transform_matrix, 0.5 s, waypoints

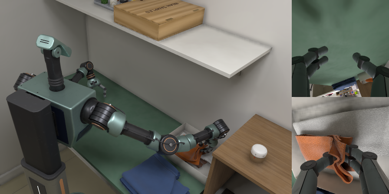R 495 -608 83, 17 31 -94, -26 -90 -35, 1, tips 0 -11 146, 12 8 147, -12 6 147. L 584 186 82, -11 -50 -86, 73 -62 27, 51, tips 0 34 145, 12 -33 147, -12 -34 147. Base. Camera -685 -837 1243, 72 38 -58, 49 -87 4
right matrix: 0.950 -0.264 0.166 0.495 -0.305 -0.900 0.313 -0.608 0.066 -0.348 -0.935 0.083; gripper: 0.001; thumb: 0.000 -0.011 0.146; index: 0.012 0.008 0.147; middle: -0.012 0.006 0.147
left matrix: 0.673 0.732 -0.106 0.584 0.600 -0.623 -0.502 0.186 -0.433 0.274 -0.858 0.082; gripper: 0.051; thumb: 0.000 0.034 0.145; index: 0.012 -0.033 0.147; middle: -0.012 -0.034 0.147
base: 0.000 0.000 0.000

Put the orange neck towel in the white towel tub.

right matrix: 0.951 -0.272 0.144 0.495 -0.301 -0.922 0.245 -0.607 0.066 -0.277 -0.959 0.072; gripper: 0.000; thumb: 0.000 0.008 0.136; index: 0.012 -0.008 0.140; middle: -0.012 -0.008 0.141
left matrix: 0.673 0.732 -0.106 0.584 0.599 -0.623 -0.503 0.186 -0.434 0.275 -0.858 0.082
